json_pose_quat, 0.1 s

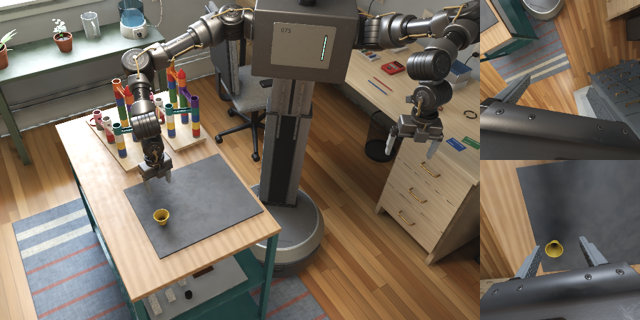R 487 -470 152, 0 0 -100, -69 72 0, 72. L 539 329 476, 1 0 -100, 0 100 0, 110. Base. Camera 1524 -93 1368, -70 -6 -71, -11 99 3
{"right": {"position": [0.487, -0.470, 0.152], "rotation": [0.001, 0.374, -0.928, -0.001], "gripper": 0.072}, "left": {"position": [0.539, 0.329, 0.476], "rotation": [0.005, 0.002, 1.000, 0.002], "gripper": 0.110}, "base": [0.000, 0.000, 0.000]}

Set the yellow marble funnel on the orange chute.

{"right": {"position": [0.531, -0.458, 0.114], "rotation": [0.000, 0.374, -0.928, -0.001]}}
